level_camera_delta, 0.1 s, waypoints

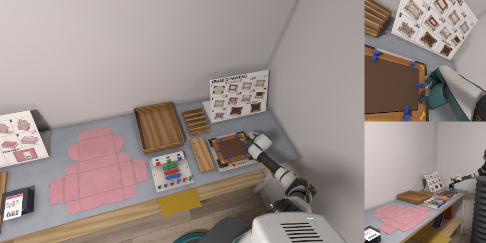R 484 1237 709, -1 100 -4, 12 4 99, 12, tips 15 27 124, 15 64 124, 6 44 74, -10 40 66, -22 39 60. Base. Camera 1292, 5 82 57, 100 -6 0

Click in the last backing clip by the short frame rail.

R501500497498500500502t500499500i500504502m500500500r500500499l500500500 B500501500
